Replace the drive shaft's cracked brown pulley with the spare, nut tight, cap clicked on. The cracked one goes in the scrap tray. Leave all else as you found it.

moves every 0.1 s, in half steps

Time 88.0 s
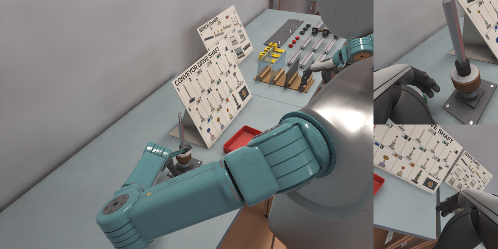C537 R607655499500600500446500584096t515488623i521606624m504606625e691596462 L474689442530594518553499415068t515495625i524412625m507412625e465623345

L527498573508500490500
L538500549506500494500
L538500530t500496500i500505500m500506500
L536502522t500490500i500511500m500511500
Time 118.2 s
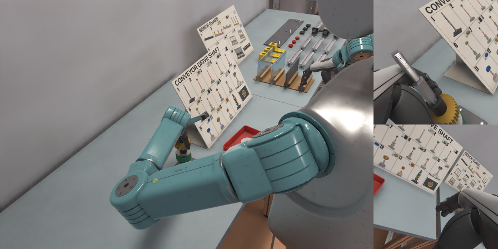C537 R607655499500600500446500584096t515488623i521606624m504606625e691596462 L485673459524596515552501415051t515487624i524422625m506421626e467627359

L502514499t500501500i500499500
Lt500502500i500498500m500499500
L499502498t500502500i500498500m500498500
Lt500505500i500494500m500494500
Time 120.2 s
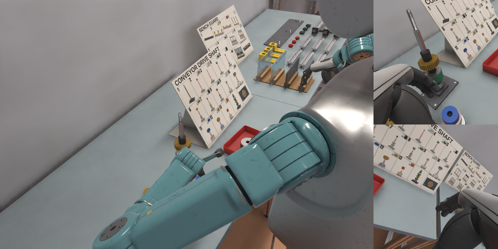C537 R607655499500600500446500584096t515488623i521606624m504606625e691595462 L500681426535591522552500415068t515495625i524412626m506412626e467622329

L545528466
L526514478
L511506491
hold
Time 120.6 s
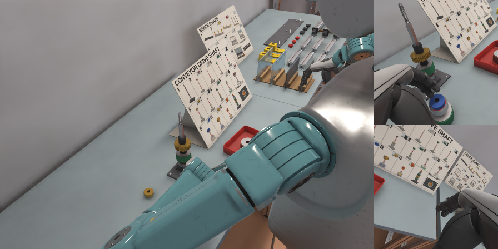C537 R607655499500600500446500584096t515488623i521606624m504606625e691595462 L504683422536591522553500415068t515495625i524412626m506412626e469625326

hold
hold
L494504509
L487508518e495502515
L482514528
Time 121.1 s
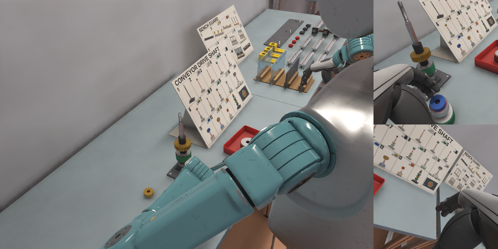C537 R607655499500600500446500584096t515488623i521606624m504606625e691596462 L503684424536591522553500415068t515495625i524412626m506412626e468625328

L478522533
L482544528
L487566520
L495564510
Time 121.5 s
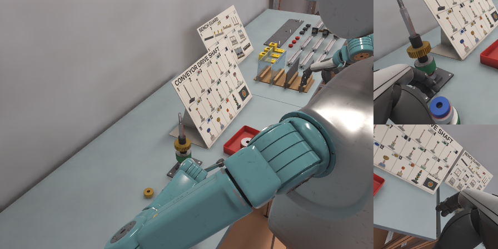C537 R607655499500600500446500584096t515488623i521606624m504606625e691596462 L500691430536591522552500415068t515495625i524412626m506412626e470630332

L498550504t500498500i500502500m500503500
L498536501t500492500i500508500m500508500
L499528498t500489500i500511500m500512500
L501518497t500489500i500511500m500511500
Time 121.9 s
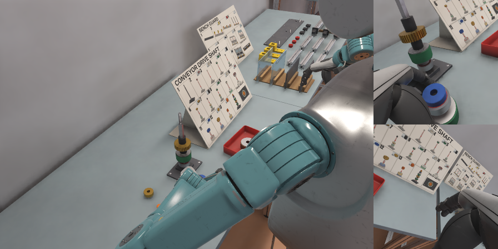C537 R607655499500600500446500584096t515488623i521606624m504606625e691596462 L499701431536591522552500415058t515490625i524417626m506417626e473634334

L500506500t500492500i500505500m500502500
Lt500495500i499502500m500503499
Lt501488498i499505499m500506498
Lt501481497i499509498m500510497
L500490500
L500472500t501480496i499511498m500512497
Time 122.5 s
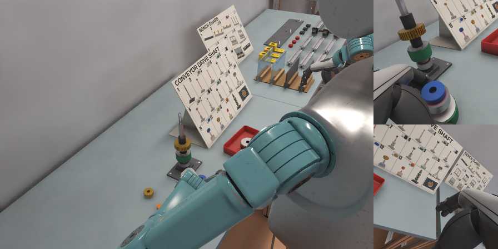C537 R607655499500600500446500584096t515488623i521606624m504606625e691596462 L499702430536591522553499415049t515486624i524422625m506422625e473635333

L498440504
L497410507i499511499e471456499
L496392509e468448502
L495388510e472450504
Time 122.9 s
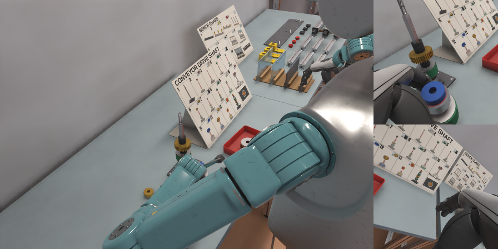C537 R607655499500600500446500584096t515488623i521606624m504606625e691596462 L499686432536591522553500415049t515486624i524423625m506422625e468627333

L493388514e475454506
L492390517e477456512
L490390518
L488392522
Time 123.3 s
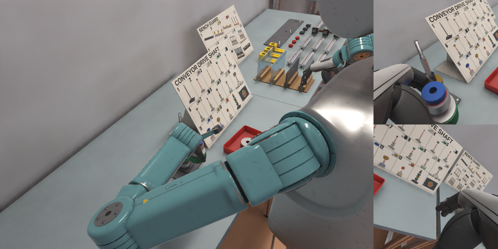C537 R607655499500600500446500584096t515488623i521606624m504606625e691595462 L497663435536591522553500415049t515486624i524423626m506422625e463618336

L486392526
L484394531
L480400539
L475414549
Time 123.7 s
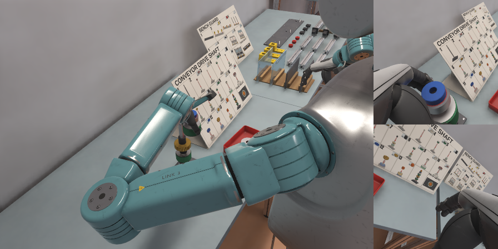C537 R607655499500600500446500584096t515488623i521606624m504606625e691595462 L493641441536591522552500415049t515486624i524423626m506422625e460612343

L470442557
L467478564
L469504560e503504546
L473514551
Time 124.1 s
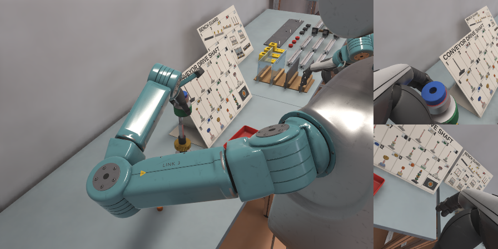C537 R607655499500600500446500584096t515488623i521606624m504606625e691596462 L487634454536591521552499415049t515486624i524423626m506422625e460611355

L481512533503500501500
hold
L498500501
hold
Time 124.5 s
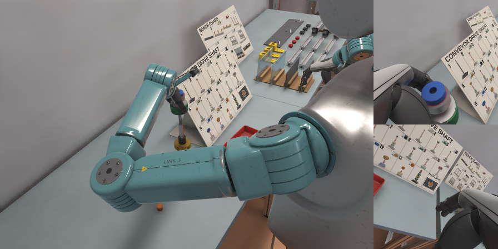C537 R607655499500600500446500584096t515488623i521606624m504606625e691596462 L485636458536591522552500415049t515486624i524423626m506422625e461612358

Lt503479497
L500500500
L500508500
L501518502
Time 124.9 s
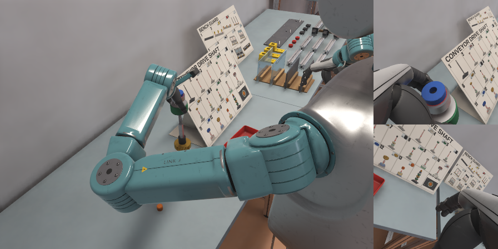C537 R607655499500600500446500584096t515488623i521606624m504606625e691596462 L485636458536591522552500415049t515486624i524423626m506423625e461612358

L501532502498500501500
L500542500
L500546500
L500548500
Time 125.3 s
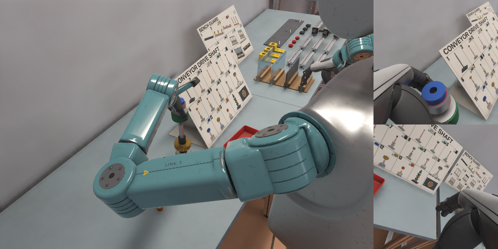C537 R607655499500600500446500584096t515488623i521606624m504606625e691596462 L485645458536591521552500415049t515486624i524423626m506423625e462616357

L500540500
L502528499
L502512499
L500504500
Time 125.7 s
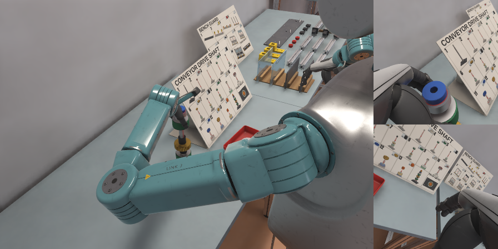C537 R607655499500600500446500584096t515488623i521606624m504606625e691596462 L485651458536591522552500415049t515486624i524423626m506422625e463619356

hold
hold
hold
L500512500
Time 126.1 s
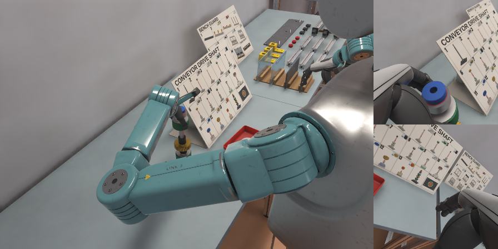C537 R607655499500600500446500584096t515488623i521606624m504606625e691596462 L485652458536591522552500415049t515486624i524423626m506423625e463619356

L500528500
L502542499
L502546499t501484498i499507499m500508499
L500538500t500495500i500503500m500503500
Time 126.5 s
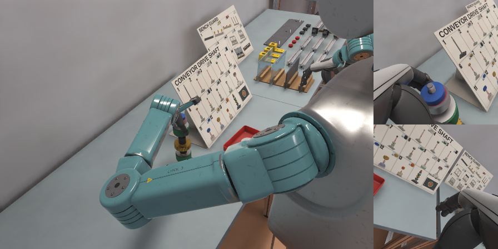C537 R607655499500600500446500584096t515488623i521606624m504606625e691596462 L485660458536591522552500415049t515486624i524423626m506422625e464622355

L500528500t500501500i500499500m500499500
L502514499t501501500i500499500
Lt501501500i500498500m500498500
Lt501502500i500498500m500498500
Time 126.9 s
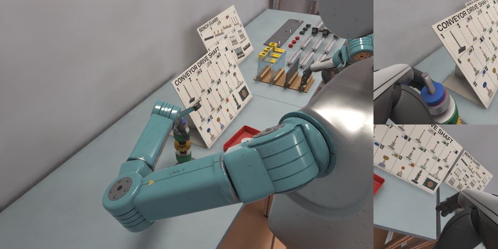C537 R607655499500600500446500584096t515488623i521606624m504606625e691596462 L485663458536591522552500415053t515489624i524421626m506420626e465623355

Lt500505500i500493500m500494500
Lt500506500i500492500m500493500
Lt500504500
hold
